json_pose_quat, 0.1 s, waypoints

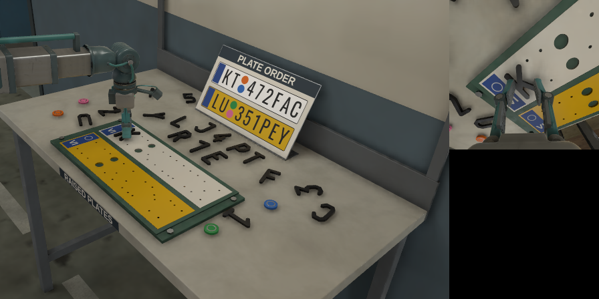R 658 -86 24, 1 0 -100, -58 -81 0, 38. Camera -6 -1157 710, 61 60 -51, 73 -68 7
{"arm": {"position": [0.658, -0.086, 0.024], "rotation": [0.000, 0.952, -0.306, 0.005], "gripper": 0.038}}

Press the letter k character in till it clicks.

{"arm": {"position": [0.656, -0.079, 0.034], "rotation": [-0.001, 0.952, -0.306, 0.003], "gripper": 0.041}}
